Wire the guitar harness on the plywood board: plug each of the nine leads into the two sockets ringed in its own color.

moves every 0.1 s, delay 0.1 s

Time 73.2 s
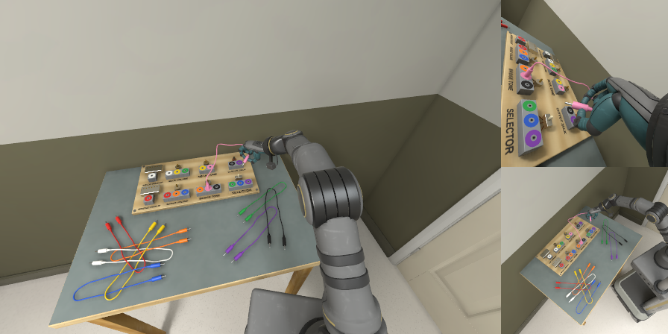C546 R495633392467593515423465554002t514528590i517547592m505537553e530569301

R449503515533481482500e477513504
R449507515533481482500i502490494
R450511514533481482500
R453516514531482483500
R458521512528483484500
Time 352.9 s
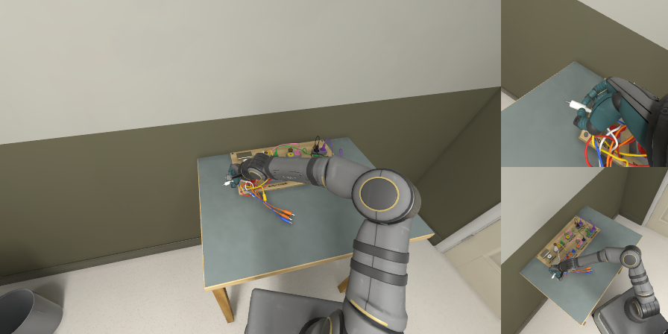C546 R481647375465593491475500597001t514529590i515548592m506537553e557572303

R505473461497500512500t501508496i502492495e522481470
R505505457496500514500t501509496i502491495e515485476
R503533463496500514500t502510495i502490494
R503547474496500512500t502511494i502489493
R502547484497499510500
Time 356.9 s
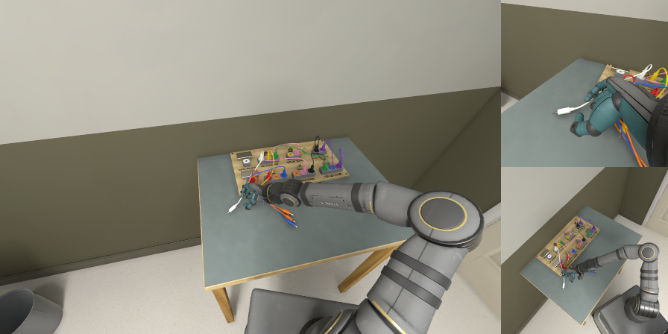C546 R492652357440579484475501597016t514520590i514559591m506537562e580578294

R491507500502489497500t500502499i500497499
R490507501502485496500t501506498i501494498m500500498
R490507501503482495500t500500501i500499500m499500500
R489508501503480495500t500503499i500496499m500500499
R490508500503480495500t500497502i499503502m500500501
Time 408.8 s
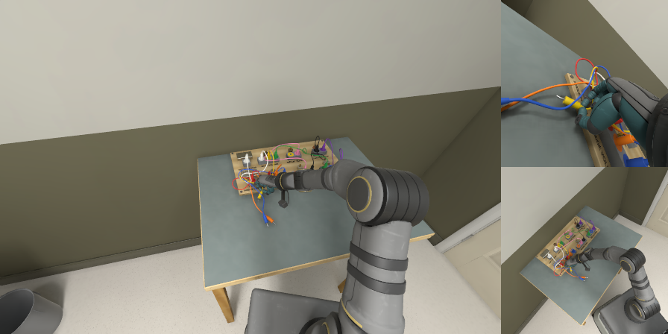C546 R511659375483597517422476558000t513531590i516543591m506537558e551565298

hold
hold
Rm500500498
hold
hold
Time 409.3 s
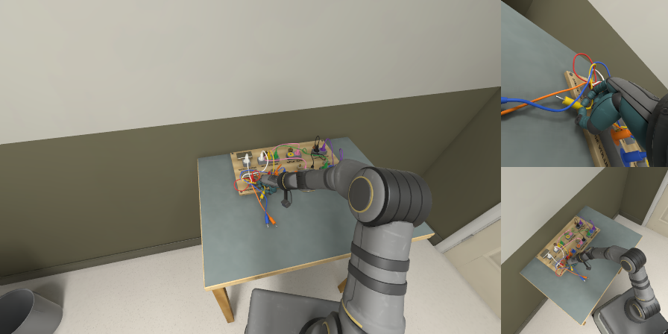C546 R512659375483597517422477558000t514531590i516543591m506537555e551565298

Rm500501498
hold
hold
R502496501502500499500
R503491501505500498500
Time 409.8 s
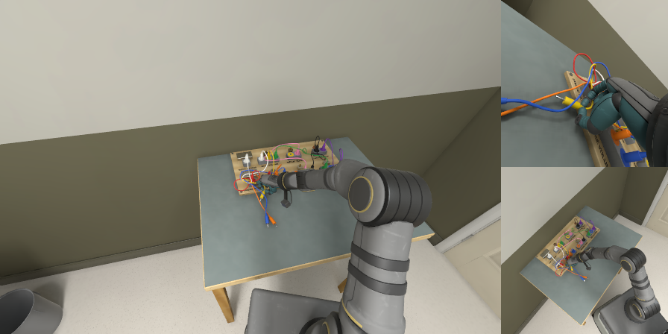C546 R512659375483597517422477558000t514531590i516543591m506538552e551565298

R503487502507500497500
R503484501508500497500
R502482501508500497500
R501481500508500497500
R500481499508500496500
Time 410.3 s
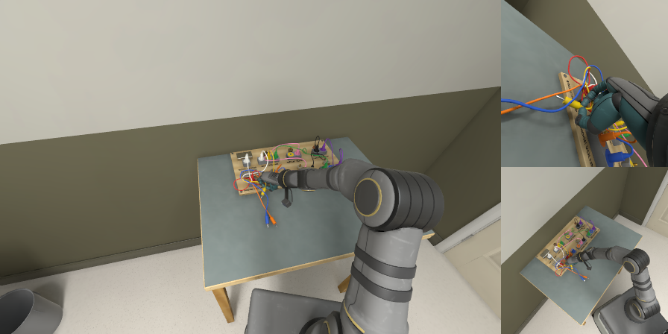C546 R513653375487596526421474556000t514531590i516543591m506538552e551562294

R499482498507500497500
R499488498505500498500
hold
hold
hold
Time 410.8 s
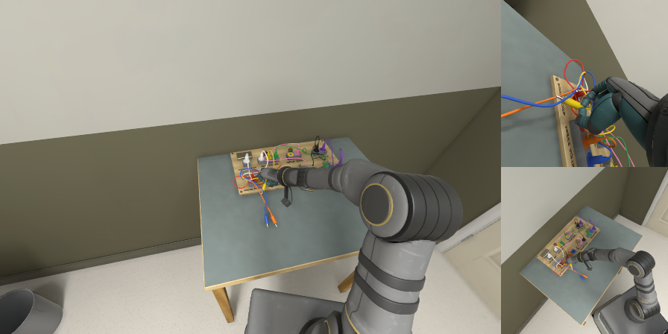C546 R513647375491593535420473554000t514531590i516543591m506538552e550558289

hold
hold
hold
hold
hold
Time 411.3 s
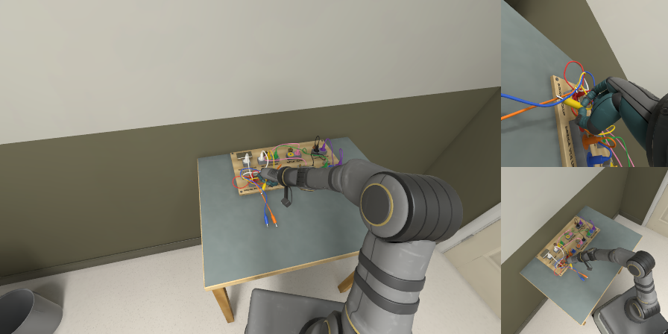C546 R513647375491593535420473553000t514531590i516543591m506538552e550558289

hold
hold
R499494500
R495488501
R481481499499502501500
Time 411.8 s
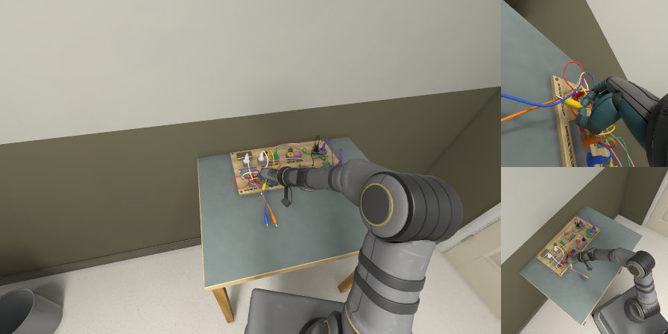C546 R513647375491593535420473553000t514531590i516543591m506538552e550558289

R467480497496505501500
R459489493491513503500
R461501491486520504500
R469510491485523505500
R478512492486520504500
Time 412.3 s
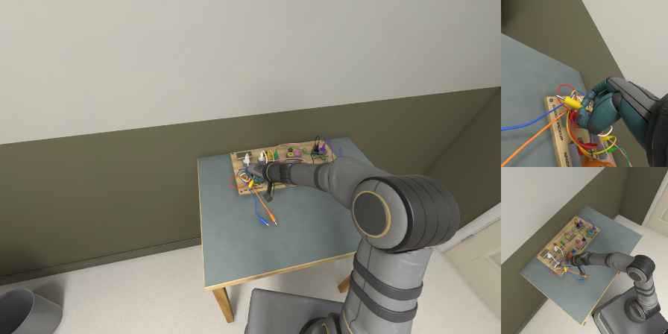C546 R500642373493596527429476566000t514531590i516543591m506538552e545556286

R485512494489517504500
R488512495490515503500
R490513496490514503500
R490515495490514503500
R491518495489515503500
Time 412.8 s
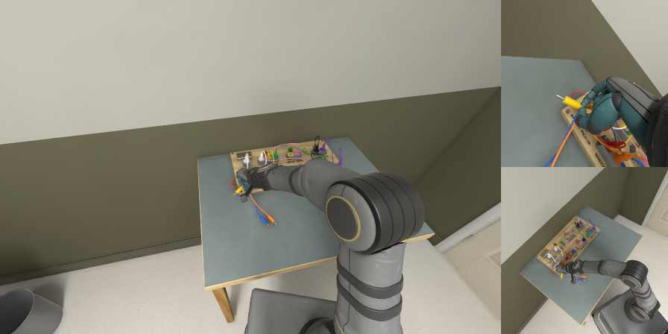C546 R492648370492599511450487586000t514531590i516543591m506538552e535556287

R490521494489516503500
R490526494491514503500
R492528495493512502500
R495526496
R497520498498503501500
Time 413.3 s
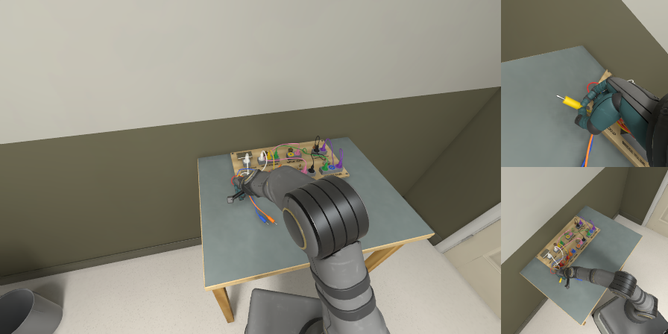C546 R488656367489599499469497595000t514531590i516543591m506538552e522560288

R499513499
R500507500
R500503500
hold
hold
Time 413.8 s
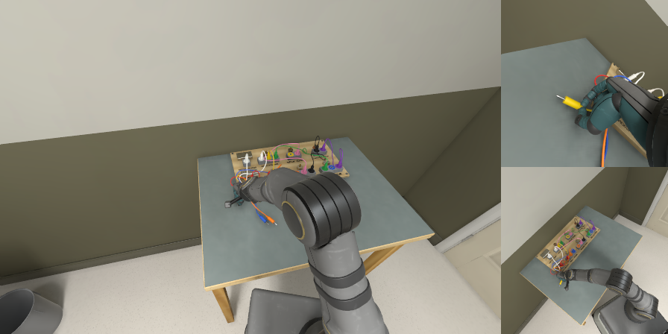C546 R487664367488599497473500596000t514531590i516543591m506538552e523563292

hold
hold
Rt502509495i501492495m500500501
Rt502501499i500502498m500499504
Rt501492500i499513500m500497507
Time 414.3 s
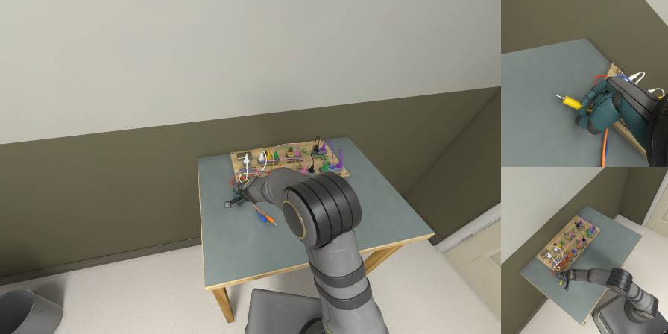C546 R487664367488599497473500596000t514531590i517543591m506538552e523563292

Rt500488501i497516500m500499506
Rt500487502i497516501m500500505
Rt499493500i498507500m500501504
hold
Rt500500499i500499500
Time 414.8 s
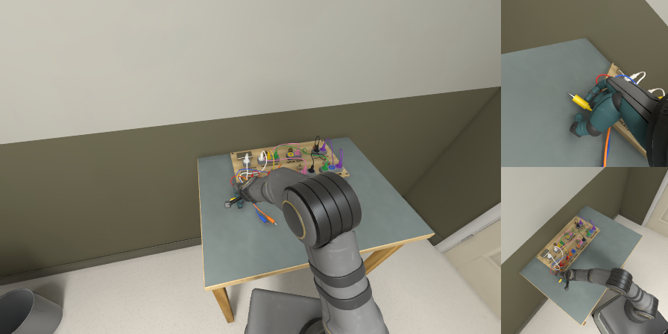C546 R487664367488599497473500596017t514519591i514560591m506536560e523563292

R502496500
R502490501
R503486503497496503500
R505483505494489510500
R508484508490482516500
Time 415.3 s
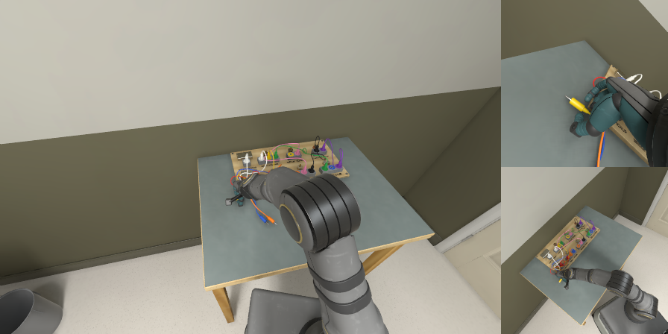C546 R487661367486599495470501595016t514519590i514559591m506537562e522562290

R510485511488476522500
R510488512488475523500
R510490512489477522500
R510492511491482517500
R509494509494488511500
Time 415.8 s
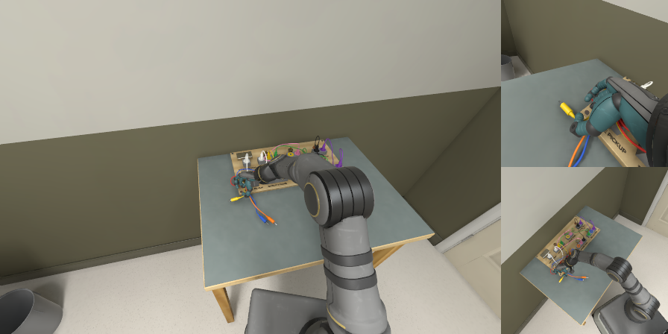C546 R490655371463588470440502580016t514519590i514559591m506537562e534568301

R506496506497494506500
hold
hold
hold
R497502498500502501500t500502500i500498500
R493505495499505501500
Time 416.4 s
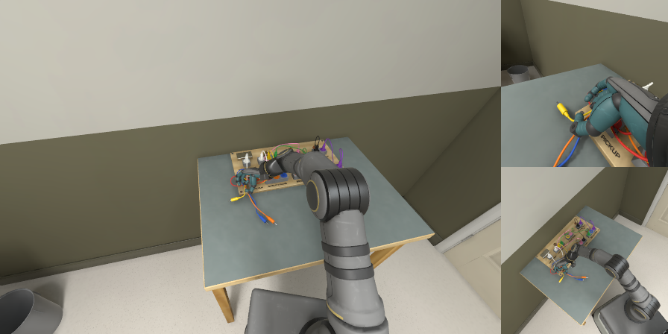C546 R492654372460584464434500575016t514519590i514559591m506537562e537573306

R489508491499512501500t500505499i501495498m500500498e495490492
R487510489499519501500t500501500i500499500m499500500e495485487
R489511489499522501500t500504499i500496499m500500499e497485487
R491512490499520501500t500500501i500501501m500500501
R493513493500514501500m500500501
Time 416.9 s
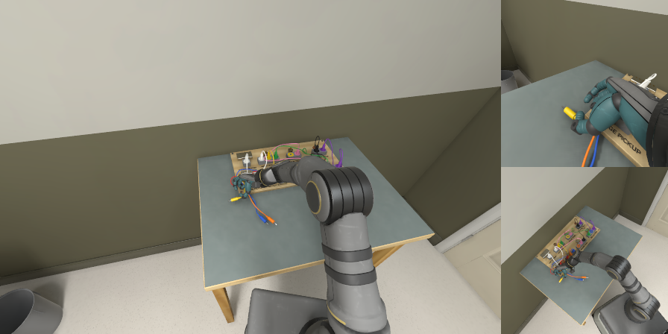C546 R487657369452583472449500586011t514523590i514556591m505537561e536569303

R494514495500509500500
R496512496t500499500
R498509498
R500506499
hold
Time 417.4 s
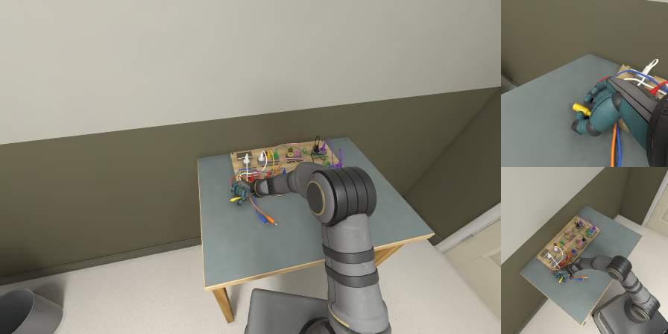C546 R484663367448583479462500592011t514522590i515556591m505537562e536569302

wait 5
R502499500
hold
Rm500500501
hold
hold
Rt500505500i500495500
hold
Rm500500499
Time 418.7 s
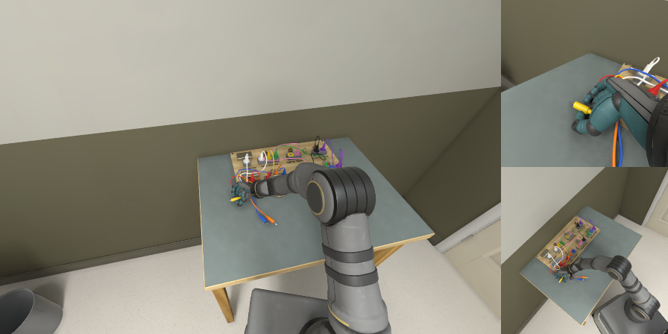C546 R484664367448583479462500592009t514524590i515555591m505537563e536569303

Rt500499500i500495500
Rt500497500i500495500
hold
Ri500495500
Ri500495500
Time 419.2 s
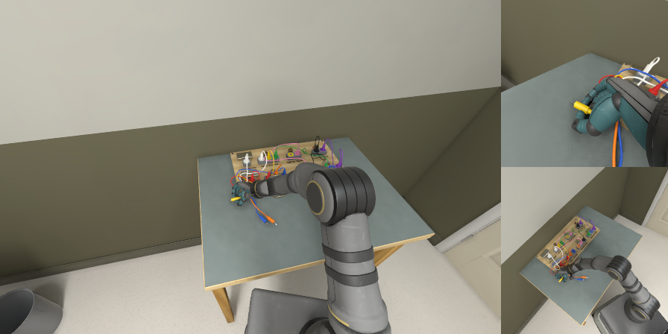C546 R484664367448583479462500592006t514523591i515548592m505537562e536569303

Ri500495500
Rt500502499i500498498
Rt501507497i501496496m500500498
Rt502511496i502492494m500500497
Rt501508497i501494496
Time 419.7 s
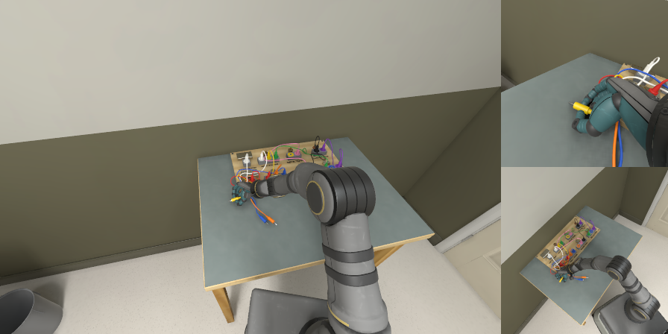C546 R484664367448583479462500592004t514525590i516546591m505537561e536569303

Rt500506498i501494497m500500497
R501498500
R501495500t500506497m500500497
R501491500
R501487499
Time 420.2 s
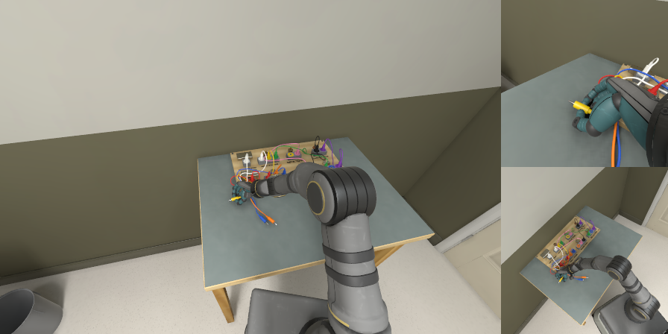C546 R484663367448583479462500592003t515526590i516546591m505537558e536569302

R501487499m500500498
hold
R500496500
Rm500500498
hold
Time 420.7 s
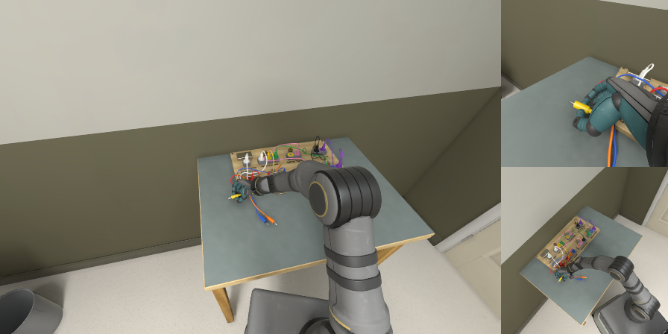C546 R484659367448583479462500593003t515526590i516546591m505537555e536567300

hold
Rt500503498i501495497m500500498
R501498501t500502499i501496498
R502492501
R504483502502499499500
